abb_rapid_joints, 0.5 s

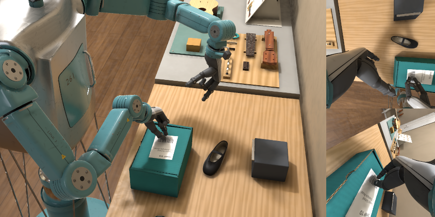R joints 41 20 -72 114 20 -63 -11, 391 42 893, 47 -6 -88, 12 99 0, 0, tips 15 36 124, 16 59 126, 6 44 74. L joints 79 34 -75 75 89 -96 82, 482 171 991, -60 -50 -62, -44 -45 78, 71, tips 15 12 123, 15 -105 124, 7 -43 74. Torso joints 363. Base. Camera 580 -946 1801, -15 77 -62, 98 19 0
T_ROB_R: MoveAbsJ [40.9,20.4,-72.1,113.6,19.8,-63.0,-11.0], vmax, fine, tool0;
T_ROB_R: g_MoveTo 0.3;
T_ROB_R: Set_thumb [15.1,36.0,124.2];
T_ROB_R: Set_index [15.6,58.9,125.9];
T_ROB_R: Set_middle [6.5,43.7,74.2];
T_ROB_L: MoveAbsJ [78.7,33.8,-75.4,74.5,89.4,-96.4,82.2], vmax, fine, tool0;
T_ROB_L: g_MoveTo 71.5;
T_ROB_L: Set_thumb [15.1,12.3,122.7];
T_ROB_L: Set_index [15.1,-105.2,123.8];
T_ROB_L: Set_middle [6.5,-43.1,73.9];
Set_torso [363.1];
Set_base [0.0,0.0,0.0];

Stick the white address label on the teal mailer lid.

T_ROB_R: MoveAbsJ [44.3,34.4,-67.4,127.6,29.9,-65.4,-11.5], vmax, fine, tool0;
T_ROB_R: g_MoveTo 45.7;
T_ROB_R: Set_thumb [14.9,2.7,124.5];
T_ROB_R: Set_index [15.1,90.4,125.5];
T_ROB_R: Set_middle [6.5,43.7,74.1];
T_ROB_L: MoveAbsJ [78.6,33.8,-75.4,74.5,89.4,-96.4,82.1], vmax, fine, tool0;
T_ROB_L: g_MoveTo 71.6;
T_ROB_L: Set_thumb [15.2,12.5,122.6];
T_ROB_L: Set_index [15.1,-105.4,123.8];
T_ROB_L: Set_middle [6.5,-43.4,73.4];
Set_torso [364.0];
Set_base [-0.1,-0.1,0.0];
